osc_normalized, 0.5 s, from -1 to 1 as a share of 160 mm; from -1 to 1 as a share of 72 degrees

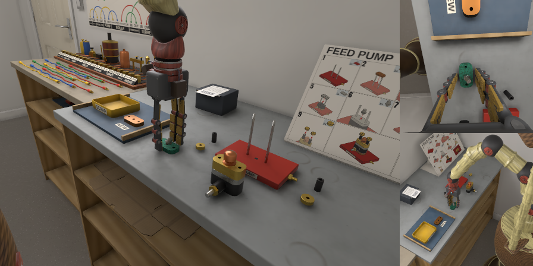R 524 203 887, 0 1 -100, 94 34 0, 49. Camera 312 -327 1194, 45 77 -45, 88 -48 6

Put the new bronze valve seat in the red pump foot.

[-0.068, 0.219, 0.305, -0.002, 0.000, 0.003, 0.26]
